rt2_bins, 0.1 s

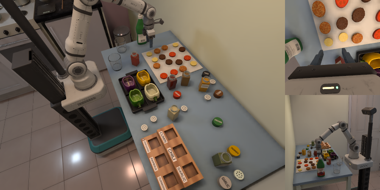R 591 45 135, -1 -1 -100, -14 -99 1, 62. Base. Camera 195 -772 787, 19 53 -83, 90 -43 -7

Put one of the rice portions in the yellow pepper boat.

0 146 131 123 129 129 131 111 128 128 128
